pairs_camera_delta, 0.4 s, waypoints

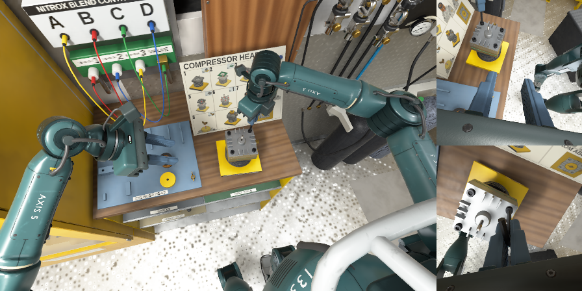R 105 -79 700, 0 43 90, 69 -66 31, 5. L -109 15 522, 69 14 71, 24 88 -40, 34. Base. Camera 807, 0 -42 -91

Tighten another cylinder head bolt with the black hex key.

R: position x=-1 y=+1 z=+0 rotation rx=-0.4 ry=-21.0 rz=-45.3 grip=-5 | base forward=+0 left=+0 turn_left=+0.0
